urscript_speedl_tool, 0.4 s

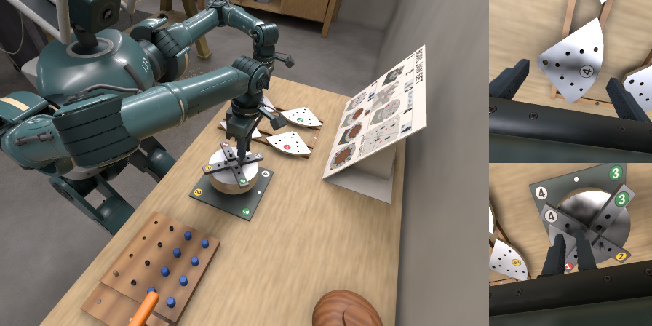R 22 496 488, 0 100 -2, -41 -2 -91, 16. L 83 560 832, 1 100 0, -40 1 -92, 110. Base. Camera 617, 4 75 67, 100 -5 0

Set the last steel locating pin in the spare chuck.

speedl(in_tool([-0.039, 0.112, -0.053, 0.00, 0.00, 0.00]), a=5) # right
rq_move(217) # right
speedl(in_tool([0.000, 0.000, 0.000, 0.00, 0.00, 0.00]), a=5) # left
rq_move(0) # left
set_base([0.000, 0.000, 0.000])
